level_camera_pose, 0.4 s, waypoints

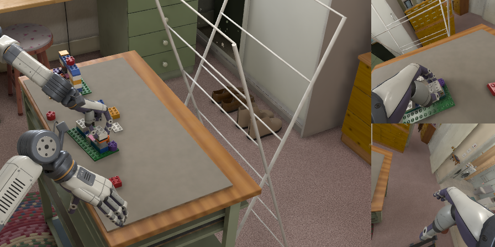R -167 918 857, 0 100 0, 100 0 -9, 96, tips 15 -12 123, 21 106 124, 4 106 125, -13 107 122, -28 104 102. L -238 1125 1403, 16 97 -20, -77 -1 -64, 25, tips 15 -26 124, 23 -66 125, 6 -67 125, -10 -42 57, -22 -42 52. Base. Camera 1214, 2 61 79, 100 -4 0
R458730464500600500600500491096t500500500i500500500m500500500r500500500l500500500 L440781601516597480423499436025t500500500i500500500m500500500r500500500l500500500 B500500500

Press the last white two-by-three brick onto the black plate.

R459730465500600500600500491096 L440782601515597480423498436012t499500500i500501500m500501500
